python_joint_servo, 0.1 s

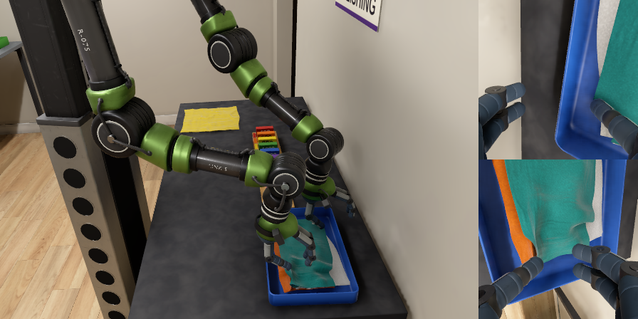R joints 0 0 82 -4 -97 -14, 474 -217 80, 39 9 -92, 89 22 40, 30, tips 0 -24 146, 12 23 146, -12 23 147. L joints -27 28 34 9 -71 38, 563 1 42, 45 11 -88, -86 -21 -47, 69, tips 0 43 146, 12 -42 146, -12 -42 147. Torso joints 837. Base. Camera 507 -878 737, -20 84 -50, 98 20 -5
right.servo_j([0.002, -0.007, 1.425, -0.070, -1.691, -0.240])
right.gripper.move(0.030)
right.move_thumb(0.000, -0.024, 0.146)
right.move_index(0.012, 0.023, 0.146)
right.move_middle(-0.012, 0.023, 0.147)
left.servo_j([-0.478, 0.495, 0.586, 0.150, -1.241, 0.659])
left.gripper.move(0.069)
left.move_thumb(0.000, 0.043, 0.146)
left.move_index(0.012, -0.042, 0.146)
left.move_middle(-0.012, -0.042, 0.147)
torso.move(0.837)
base.move(0.000, 0.000, 0.000)

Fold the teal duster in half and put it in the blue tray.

right.move_thumb(0.000, -0.025, 0.146)
left.servo_j([-0.469, 0.454, 0.652, 0.144, -1.266, 0.657])
left.gripper.move(0.071)
left.move_thumb(0.000, 0.045, 0.145)
left.move_index(0.012, -0.043, 0.146)
left.move_middle(-0.012, -0.043, 0.147)
